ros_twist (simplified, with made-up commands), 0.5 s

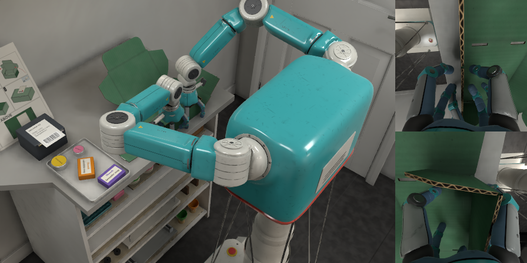R 455 -46 14, 2 1 -100, -69 73 -1, 98, tips 0 -54 123, 58 0 124, 0 57 124, -55 0 123. L 433 50 36, 10 -19 -98, 74 67 -6, 42, tips 0 29 123, 27 0 123, 0 -26 123, -28 0 123. Base. Camera -356 917 1164, 44 -56 -70, -77 -64 3

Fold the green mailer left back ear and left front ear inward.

right_twist: {linear: {x: 0.000, y: 0.000, z: 0.000}, angular: {x: 0.00, y: 0.00, z: 0.00}}
right_gripper: {position: 0.098}
right_thumb: {thumb_x: 0.000, thumb_y: 0.001, thumb_z: -0.001}
right_index: {index_x: -0.003, index_y: 0.000, index_z: 0.000}
right_middle: {middle_x: 0.000, middle_y: -0.003, middle_z: 0.000}
right_ring: {ring_x: 0.005, ring_y: 0.000, ring_z: 0.000}
left_twist: {linear: {x: -0.004, y: 0.002, z: 0.048}, angular: {x: 0.00, y: 0.00, z: -0.02}}
left_gripper: {position: 0.047}
left_thumb: {thumb_x: 0.000, thumb_y: -0.002, thumb_z: 0.001}
left_index: {index_x: -0.002, index_y: 0.000, index_z: 0.000}
left_middle: {middle_x: 0.000, middle_y: 0.002, middle_z: 0.001}
left_ring: {ring_x: 0.005, ring_y: 0.000, ring_z: 0.001}
cmd_vel: {linear: {x: 0.000, y: 0.000}, angular: {z: 0.000}}
